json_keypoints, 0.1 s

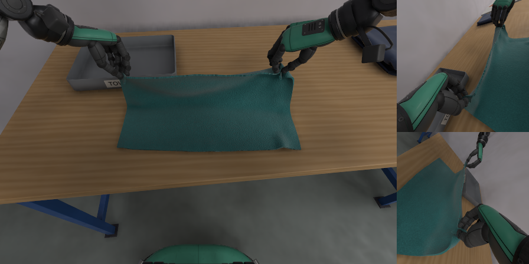R 578 -221 141, 28 0 -96, 22 97 6, 4, tips 17 40 123, 21 58 125, 4 60 125, -13 54 121, -27 56 109. L 560 201 139, -7 -18 -98, -80 60 -5, 1, tips 16 -41 123, 21 -57 125, 4 -56 124, -12 -52 121, -27 -54 109. Base. Head 0 45. Camera 151 0 449, 58 0 -81, 0 -100 0
{"right": {"points": [543.9, -221.0, 256.0, 575.4, -233.2, 140.3, 580.8, -209.8, 141.8], "thumb": [16.6, 39.7, 123.0], "index": [20.8, 58.0, 124.9], "middle": [3.9, 59.7, 125.4], "ring": [-13.0, 54.1, 121.3], "little": [-27.5, 55.7, 109.5]}, "left": {"points": [568.1, 222.6, 256.7, 551.6, 207.4, 138.3, 568.3, 194.9, 139.5], "thumb": [15.5, -40.6, 122.6], "index": [20.9, -57.2, 124.8], "middle": [3.9, -55.7, 124.1], "ring": [-12.4, -52.2, 121.5], "little": [-27.1, -54.3, 109.0]}, "base": [0.0, 0.0, 0.000], "head": [0.000, 0.785]}

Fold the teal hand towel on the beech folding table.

{"right": {"points": [562.9, -220.9, 251.6, 595.6, -231.7, 136.2, 600.4, -212.3, 137.5], "thumb": [16.1, 49.6, 119.5], "index": [20.5, 51.5, 122.8], "middle": [4.3, 55.7, 124.2], "ring": [-12.9, 54.5, 121.1], "little": [-27.3, 56.2, 109.5]}, "left": {"points": [581.0, 224.9, 256.3, 565.1, 207.7, 138.2, 581.3, 196.0, 139.4], "thumb": [16.8, -48.7, 119.4], "index": [20.1, -50.9, 122.7], "middle": [4.0, -53.9, 123.4], "little": [-27.0, -54.2, 109.0]}}
